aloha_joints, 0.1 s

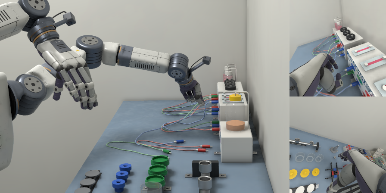R joints 124 8 -79 95 -92 101 -93, 445 77 345, 0 0 -100, 100 0 0, 96, tips 15 -12 123, 21 106 124, 4 106 125, -13 107 122, -28 104 102. L joints 42 109 -62 73 68 -62 113, 284 875 107, 34 19 -92, 56 -83 4, 6, tips 17 -32 106, 18 -62 108, 7 -43 74, -10 -40 66, -21 -39 59. Torso joints 625. Base. Camera 1240 -638 614, -61 75 -25, 78 62 -5
[0.737, 1.897, -1.082, 1.278, 1.191, -1.083, 1.973, 0.06, 0.017, -0.032, 0.106, 0.018, -0.062, 0.108, 0.007, -0.043, 0.074, -0.010, -0.040, 0.066, -0.021, -0.039, 0.059, 2.171, 0.135, -1.377, 1.662, -1.598, 1.761, -1.621, 1.00, 0.015, -0.012, 0.123, 0.021, 0.106, 0.124, 0.004, 0.106, 0.125, -0.013, 0.107, 0.122, -0.028, 0.104, 0.102, 0.625, 0.000, 0.000, 0.000]

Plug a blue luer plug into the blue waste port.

[0.739, 2.009, -1.124, 1.513, 1.162, -1.138, 2.169, 0.06, 0.017, -0.031, 0.107, 0.018, -0.062, 0.108, 0.007, -0.043, 0.074, -0.010, -0.040, 0.065, -0.021, -0.039, 0.060, 2.170, 0.134, -1.378, 1.660, -1.599, 1.760, -1.623, 1.00, 0.015, -0.012, 0.123, 0.021, 0.106, 0.124, 0.004, 0.106, 0.125, -0.013, 0.107, 0.122, -0.028, 0.104, 0.102, 0.625, 0.000, 0.000, 0.000]
